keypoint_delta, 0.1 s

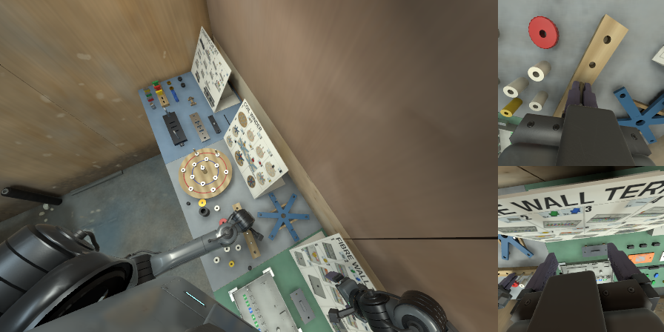R 314 742 -161, 0 100 0, 52 0 -86, 94. L -24 919 68, 0 100 0, 77 0 64, 9. Base. Head 29 68. Camera 969, 0 93 38, 100 0 0

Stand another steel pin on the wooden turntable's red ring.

L500479501493500494507500506 E499500
